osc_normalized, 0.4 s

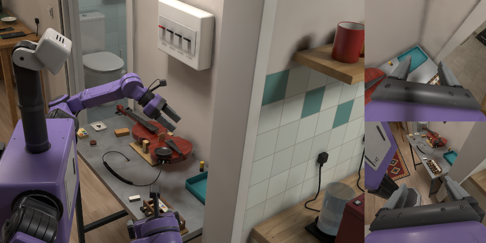R 354 -195 369, -6 84 -54, 97 17 16, 94. L 463 347 343, 75 -28 -60, -32 -95 5, 69. Base. Camera 311 -1012 1123, 12 86 -49, 99 -11 5

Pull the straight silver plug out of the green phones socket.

[0.000, 0.000, 0.000, 0.000, 0.000, 0.000, -1.00, 0.052, 0.133, -0.204, -0.030, 0.089, 0.437, -0.28, 0.000, 0.000, 0.000]
